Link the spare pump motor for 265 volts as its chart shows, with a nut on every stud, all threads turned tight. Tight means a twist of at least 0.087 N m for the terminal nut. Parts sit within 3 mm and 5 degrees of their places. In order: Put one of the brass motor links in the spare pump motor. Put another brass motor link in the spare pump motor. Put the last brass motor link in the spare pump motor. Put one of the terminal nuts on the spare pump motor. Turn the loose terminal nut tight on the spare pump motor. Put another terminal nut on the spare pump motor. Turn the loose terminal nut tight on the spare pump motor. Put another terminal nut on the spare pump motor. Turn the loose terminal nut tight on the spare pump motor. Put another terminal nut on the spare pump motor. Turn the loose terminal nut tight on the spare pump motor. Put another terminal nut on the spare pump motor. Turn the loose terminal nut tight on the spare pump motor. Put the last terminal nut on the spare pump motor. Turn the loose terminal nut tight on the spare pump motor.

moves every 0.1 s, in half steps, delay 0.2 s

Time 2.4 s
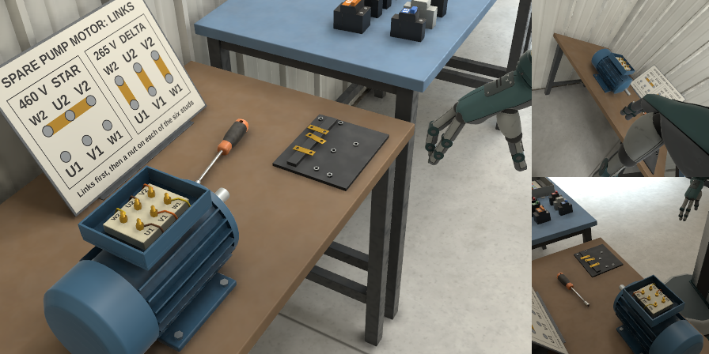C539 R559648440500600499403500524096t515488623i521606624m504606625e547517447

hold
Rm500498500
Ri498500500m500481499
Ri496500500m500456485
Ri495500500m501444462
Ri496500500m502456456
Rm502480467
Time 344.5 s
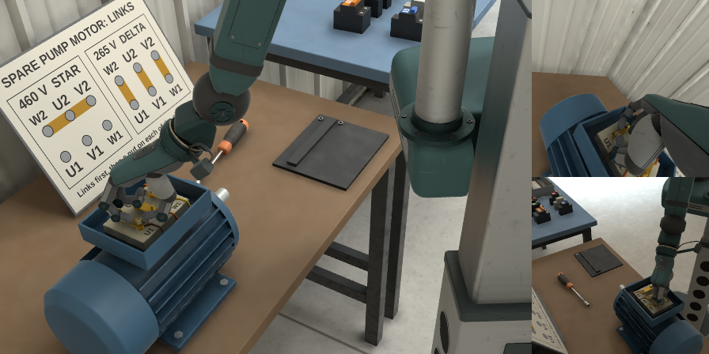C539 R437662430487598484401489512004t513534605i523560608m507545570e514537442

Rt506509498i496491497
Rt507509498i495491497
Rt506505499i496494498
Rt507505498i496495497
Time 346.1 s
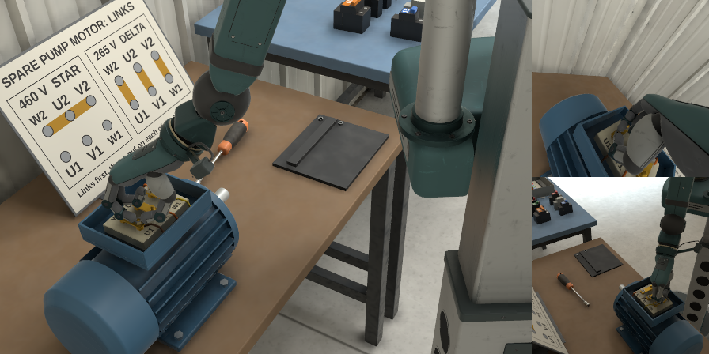C539 R437662430487598484401489512001t518535606i519558608m507545570e514537442

Rt489502501i509496500
Rt492503500i506495500
Rt498505500i501494499
Rt504508498i496492497
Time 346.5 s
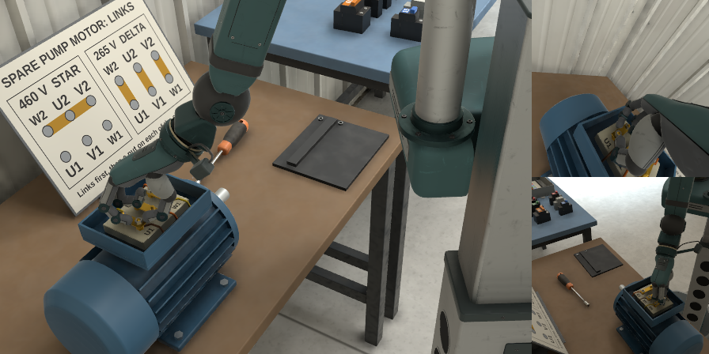C539 R437662430487598484401489512003t511534606i525560608m507545570e514537442

Rt507509497i495491496
Rt507506498i496494497
hold
Rt507505497
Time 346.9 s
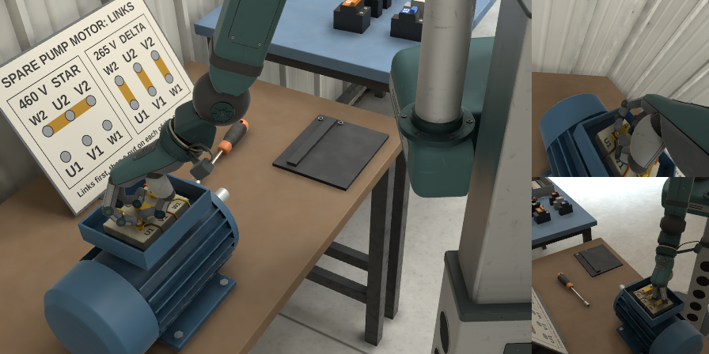C539 R437662430487598484401489512000t509539606i526553607m507545570e514537442

Ri496494496
Rt507506496i496494496
Rt507507496
Rt507507495i497494496
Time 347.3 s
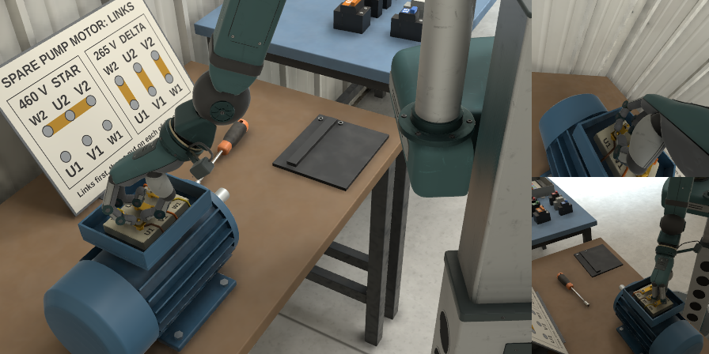C539 R437662430487598484401489512000t512537607i525554608m507545570e514537442

hold
Rt506508496
Rt502499499i498502499
Rt503498499i499505499
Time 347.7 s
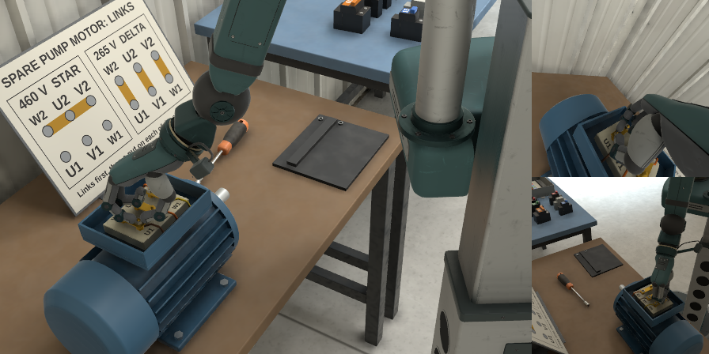C539 R437662430487598484401489512000t516536606i520556609m507545570e514537442

hold
Rt498498500i502504500
Rt493499500i506501500
Rt489501500i509497500
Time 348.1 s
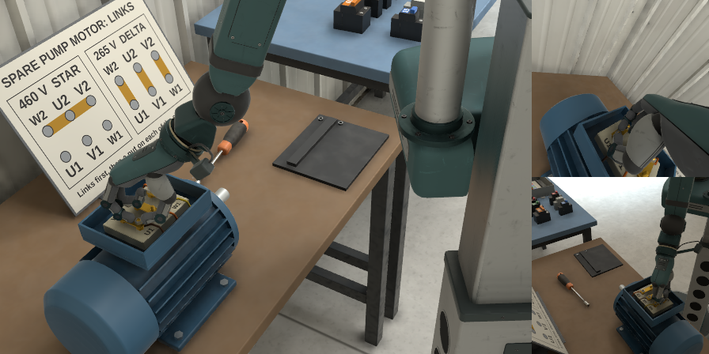C539 R437663430487598484401489512003t519534605i518559607m507545570e514537442

Rt490502500
Rt495504500i503495500
Rt502507499i498493499
Rt506509498i495491497
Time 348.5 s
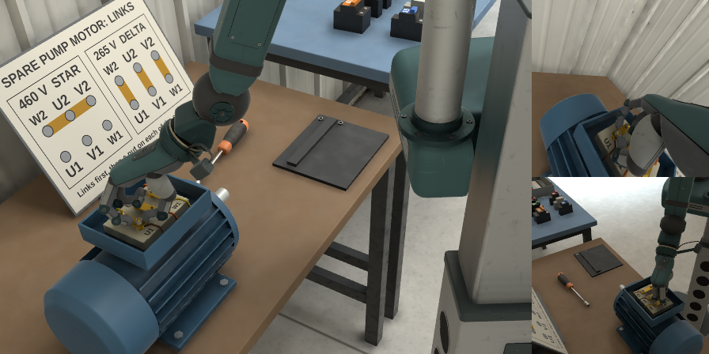C539 R437663430487598484401489512002t509534605i527559608m507545570e514537442

Rt507507498i495492497
hold
R500502500t507505498
Rt507506497i497494496
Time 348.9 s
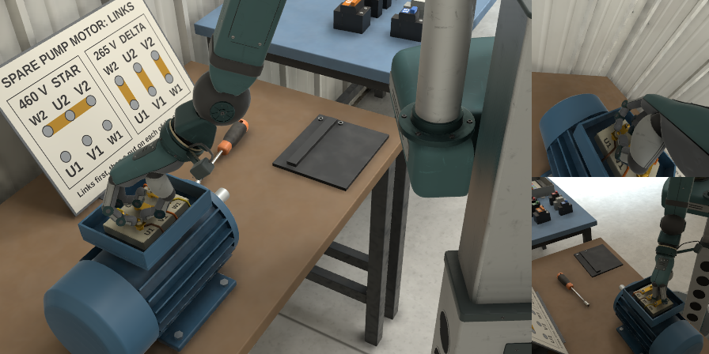C539 R437662430487598484401489512000t509539606i525554608m507545570e514537442

Rt507506496
Rt507506496i496494496
hold
Rt506507495
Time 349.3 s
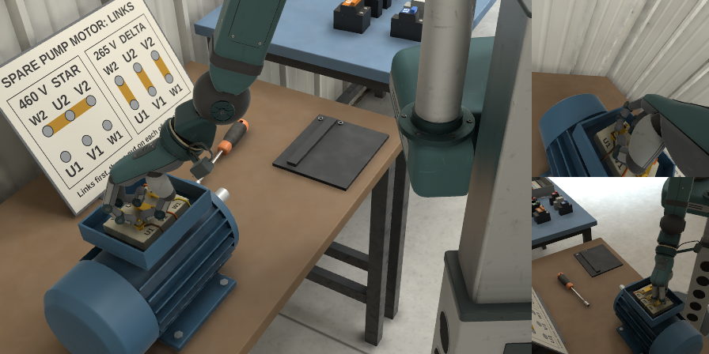C539 R437662430487598484401489512000t513537607i524555609m507545570e514537442

Rt506508495
Rt503500499i499501499
Rt502499499i498504499
Rt502497499i498506499
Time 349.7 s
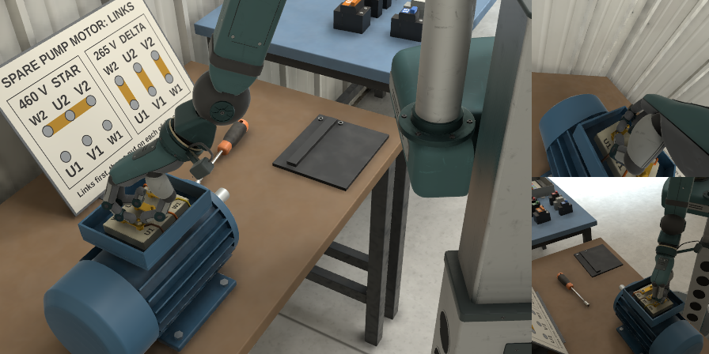C539 R437662430487598484401489512000t516536606i520556609m507545570e514537442

Rt499497500i500505500
Rt495498500i505502500
Rt490501501i508498501
Rt490503500i509496500
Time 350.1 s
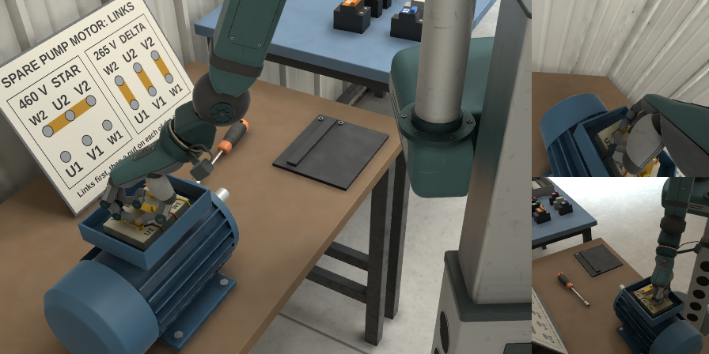C539 R437663430487598484401489512004t519533605i518561607m507545570e514537442

Rt493504500i505495500
Rt499506499i500493499
Rt505508498i496491497
Rt507509498i495491497
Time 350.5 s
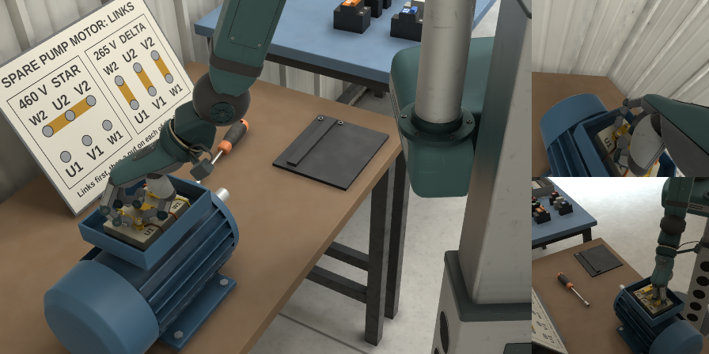C539 R437663430487598484401489512001t508535606i528558608m507545570e514537442

Rt507505499
Rt507505498
Ri495495496
Rt508505496
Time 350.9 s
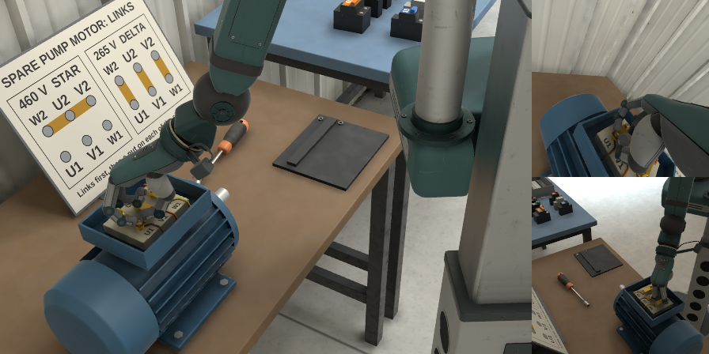C539 R437662430487598484401489512000t509539606i526553608m507545570e514537442

hold
Rt507507495i497494495
Rt507507496i498494496
Rt506508496
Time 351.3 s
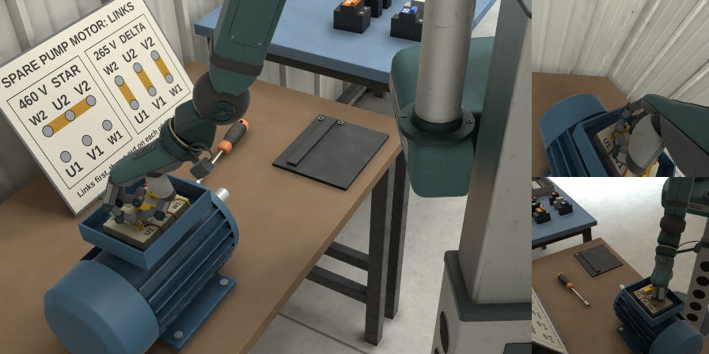C539 R437662430487598484401489512000t513536607i522555609m507545570e514537442

hold
Rt502499499i499502499
Rt503498499i499505500
Rt502497499
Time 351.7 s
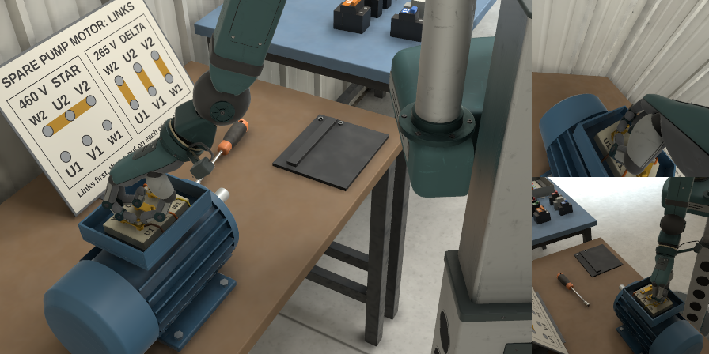C539 R437662430487598484401489512000t517536606i519556608m507545570e514537442

Rt497498500i502504500
Rt492499500i507500500
Rt489501501i510497500
Rt491503500i507495500
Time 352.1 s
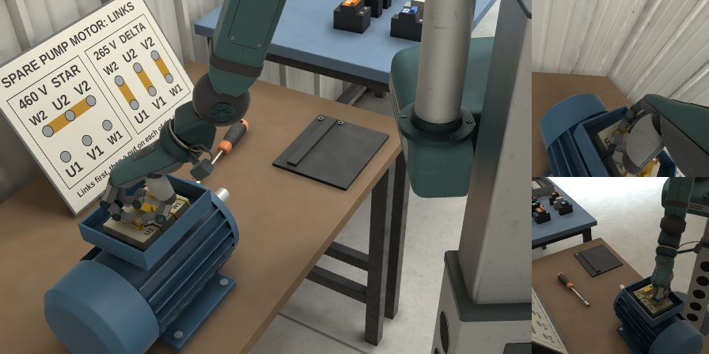C539 R437663430487598484401489512004t518534605i519561608m507545570e514537442

Rt497505500i502494499
Rt503507499i497492498
Rt506509498i494491497
Rt507506498
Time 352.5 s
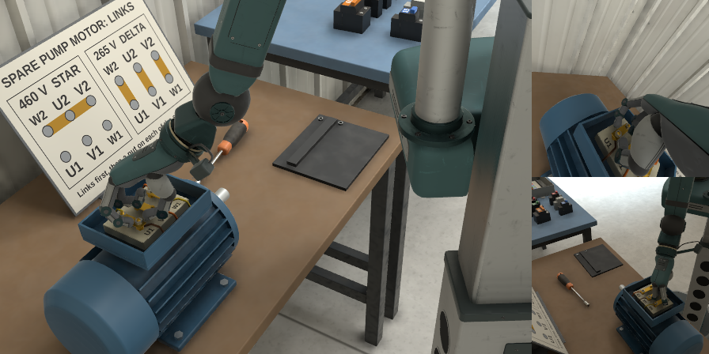C539 R437663430487598484401489512000t508536606i528557608m507545570e514537442

hold
Ri497494496
Rt506506496
Rt506507496i497494496
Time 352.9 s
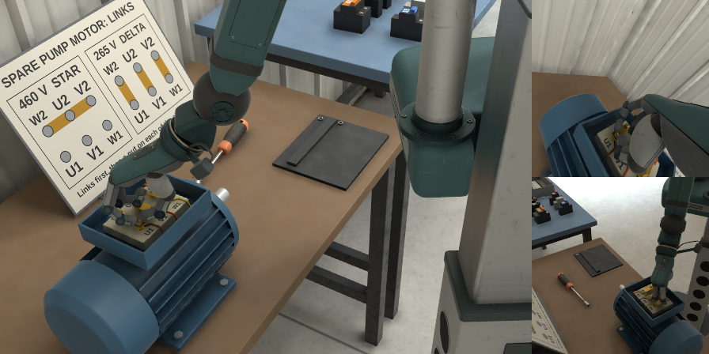C539 R437662430487598484401489512000t511538607i524554609m507545570e514537442

Rt507507495
Rt507507495i497494495
Ri498494496
Rt505508496
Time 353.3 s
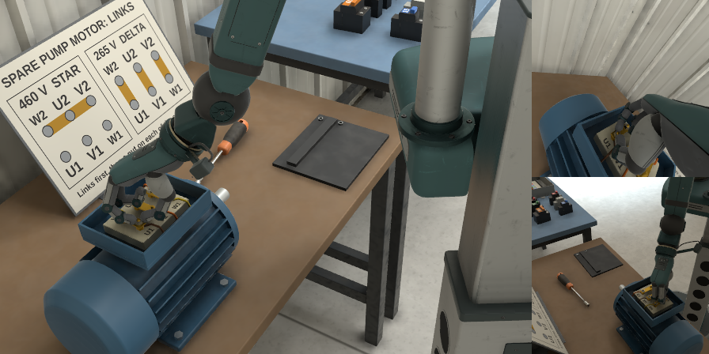C539 R437662430487598484401489512000t514536607i522555609m507545570e514537442

Rt502499500i498501500
Rt502498499i498504499
Rt502497499i499505499
R500502500t499498500i501505500
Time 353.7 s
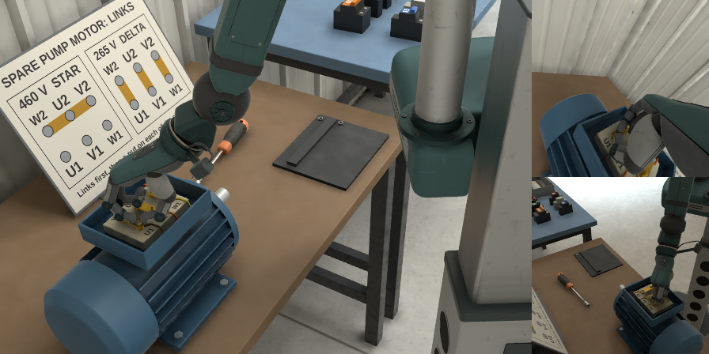C539 R437662430487598484401489512000t517536606i519556608m507545570e514537442

Rt494499500i505501500
Rt490501500i509498500
Rt489502500i508496500
Rt494504500i504495500
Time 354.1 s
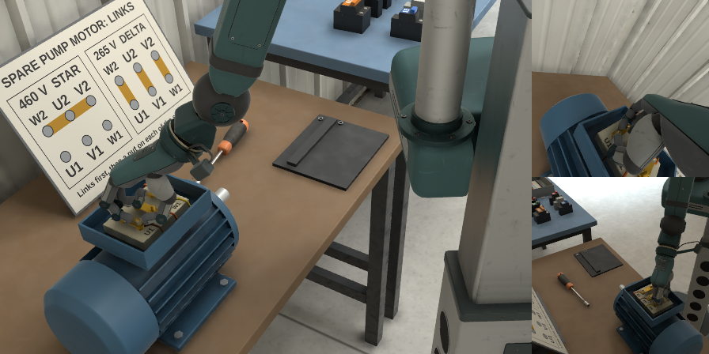C539 R437663430487598484401489512005t517533606i520561608m507545570e514537442

Rt501506499i499493499
Rt506509498i496491497
Rt507509497i495491496
Rt506505498i496494497
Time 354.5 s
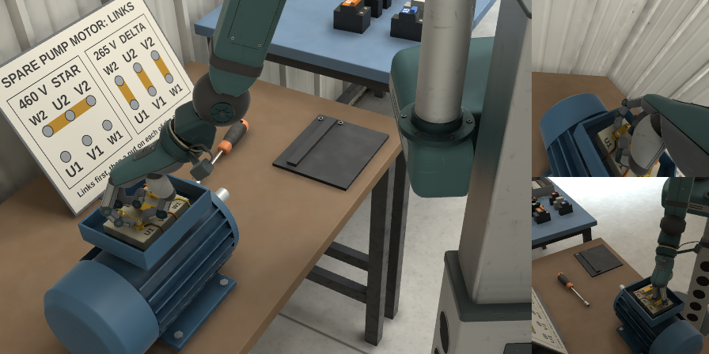C539 R437663430487598484401489512000t508537605i527556608m507545570e514537442

Rt507505498
Ri496495496
Rt508505497i496495496
Rt508506496
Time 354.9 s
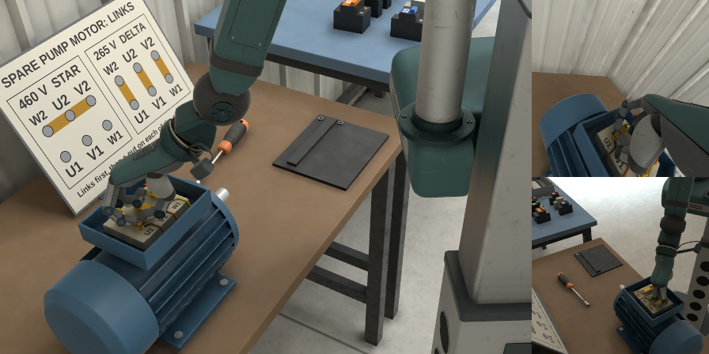C539 R437662430487598484401489512000t510538606i525554608m507545570e514537442

Ri496494496
Rt506507495
Rt505508496
Rt505508496
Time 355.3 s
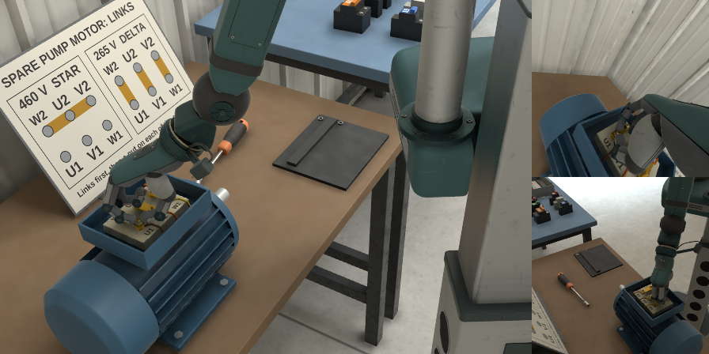C539 R437662430487598484401489512000t515536606i522556608m507545570e514537442

Rt502499499i499503499
Rt502498499i499505500
Rt501497499i500505500
Rt496498500i504503500
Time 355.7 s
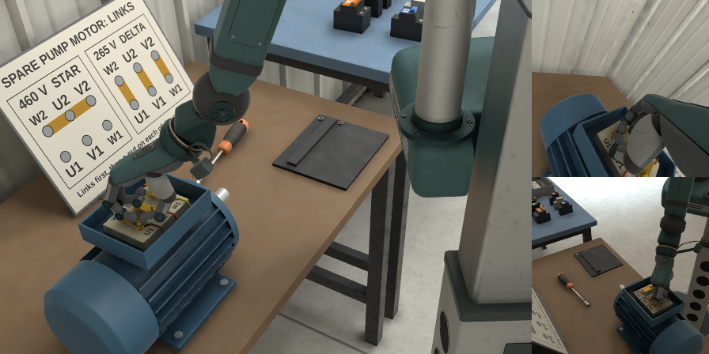C539 R437662430487598484401489512000t517535606i519556608m507545570e514537442

Rt492500500i508499500
Rt489502501i509497500
Rt492503500i506496500
Rt498505500i501494499
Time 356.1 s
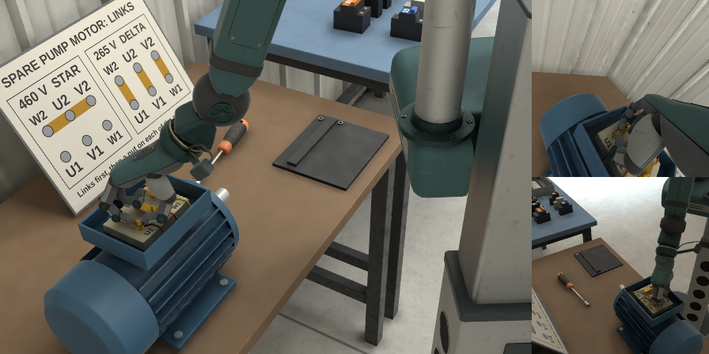C539 R437663430487598484401489512004t515533605i522560608m507545570e514537442

Rt504508498i497492497
Rt507509497i495491496
Rt507506498i496494497
hold
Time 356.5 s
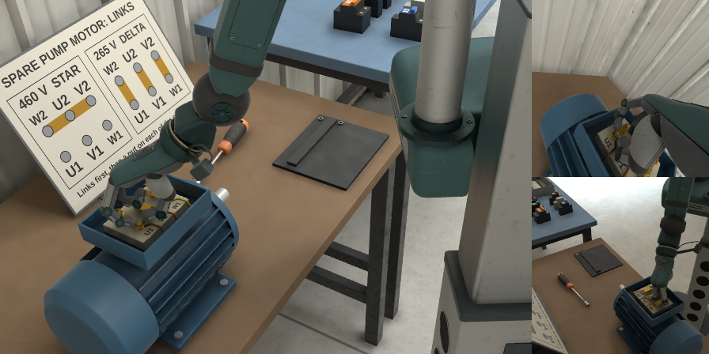C539 R437663430487598484401489512000t509538606i526554607m507545570e514537442

Ri496495497
Rt507505496i496494496
Rt507506496i495494496
Rt508506496i496494496
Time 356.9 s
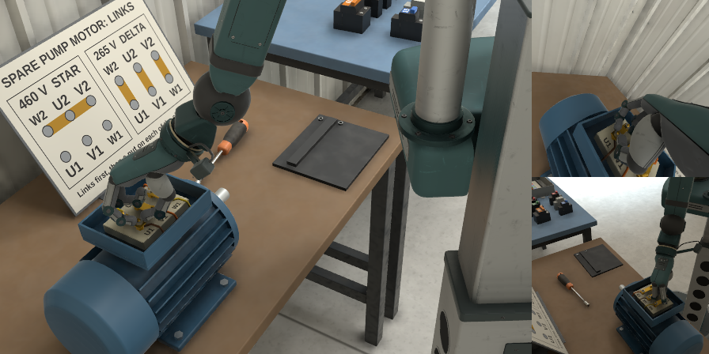C539 R437662430487598484401489512000t511538607i525554608m507545570e514537442

R501502498i497494496
Rt506508495i499494496
hold
Rt502499500i498502500
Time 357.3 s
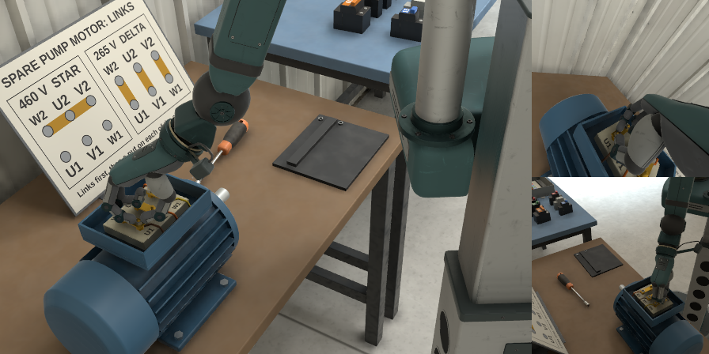C539 R437662430487598484401489512000t516536606i521556608m507545570e514537442

Rt502498499i498505500
Rt502497499
Rt498498500i502504500
Rt493499500i506500500
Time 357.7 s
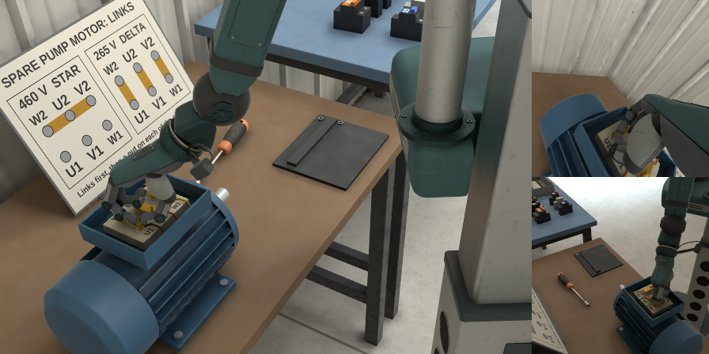C539 R437663430487598484401489512001t518535606i519557608m507545570e514537442

Rt489501501i509497500
Rt490502500i508496500
Rt495504500i503495500
Rt502507499i498493498
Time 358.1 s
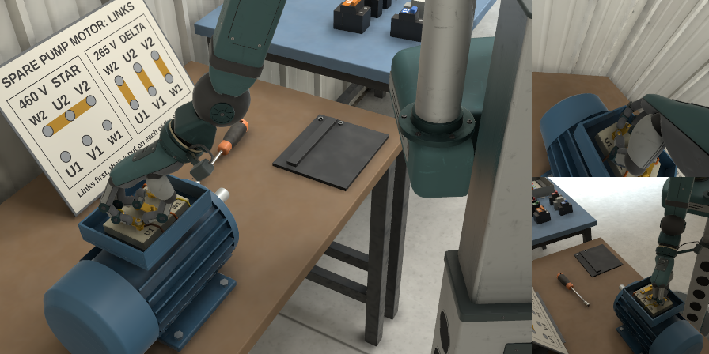C539 R437663430487598484401489511004t513534606i524560608m507545570e514537442

Rt507509498i495491497
Rt508507498
hold
Ri496495496
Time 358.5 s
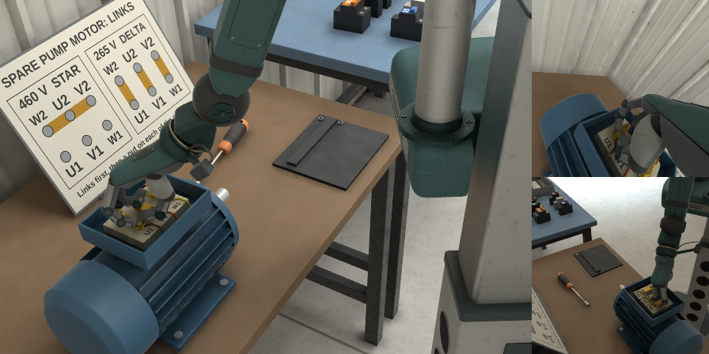C539 R437663430487598484401489512000t509538606i526553608m507545570e514537442

Rt507506497
Rt507506496
Rt507507495i497494495
Rt507507495i497494496
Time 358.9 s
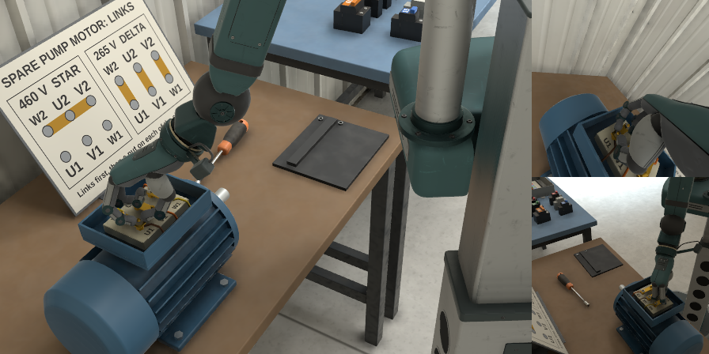C539 R437663430487598484401489512000t511537607i524555609m507545570e514537442

hold
Rt506508495
Rt502500500i499500500
Rt502499499i499503500
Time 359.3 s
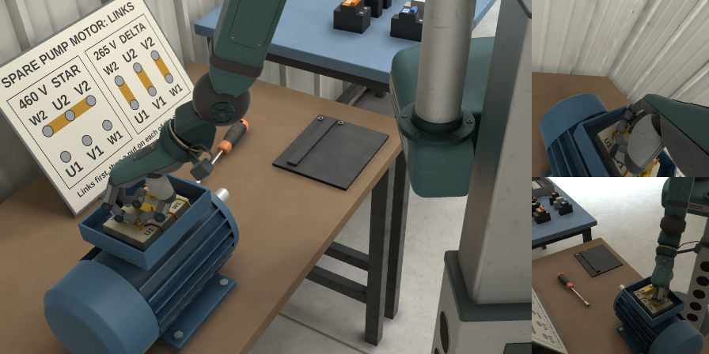C539 R437663430487598484401489512000t516536606i520556608m507545570e514537442

Rt502497499i499505500
Rt500498499i501505500
Rt495498500i505502500
Rt490501500i508499499
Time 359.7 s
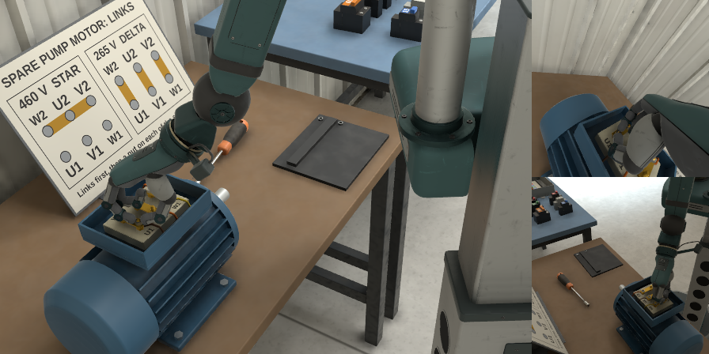C539 R437663430487598484401489511002t519535606i518558608m507545570e514537442

Rt489502501i508496500
Rt493503500i505495500
Rt499506499i500494499
Rt505508498i496492497
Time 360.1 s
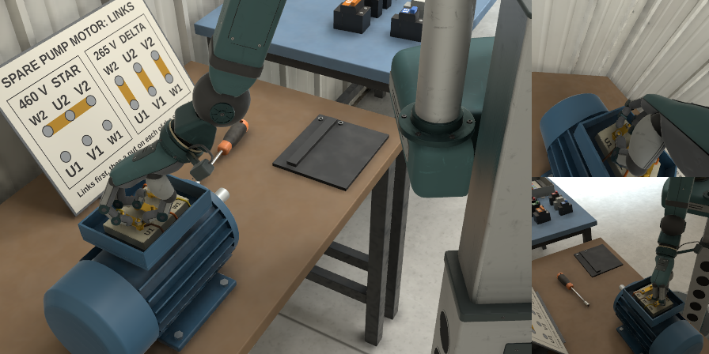C539 R437663430487598484401489511003t510534606i526559608m507545570e514537442

Rt507509497i495491496
Rt507505499i496494498
Rt507505498
Rt507505497i495495496
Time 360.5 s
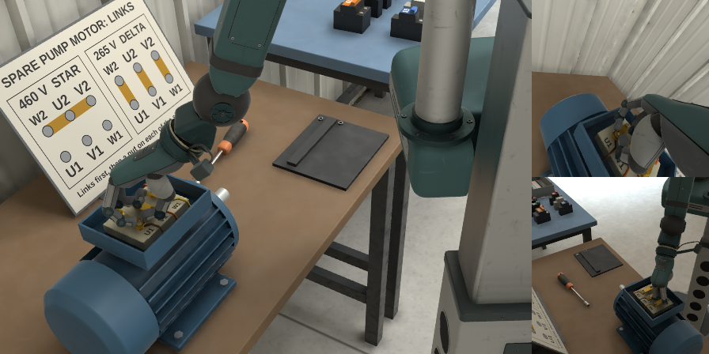C539 R437663430487598484401489512000t509539606i526553607m507545570e514537442

Rt507506496
Rt507506496
Rt507507495i498494496
Ri498494496
